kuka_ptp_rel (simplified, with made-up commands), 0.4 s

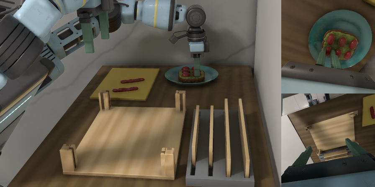R joints 167 -1 -76 65 -57 115 -102, 430 45 293, 0 0 -100, 0 100 0, 110. L joints -18 138 32 51 130 -82 1, 627 522 38, 1 -1 -100, -15 99 -1, 17. Torso joints 225. Base. Camera 765 -873 557, -23 89 -39, 97 22 -6

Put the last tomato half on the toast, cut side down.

L: PTP_REL {A1 -0.02, A2 -0.04, A3 0.08, A4 0.04, A5 -0.09, A6 0.00, A7 -0.47}
L: GRIP(22.1)
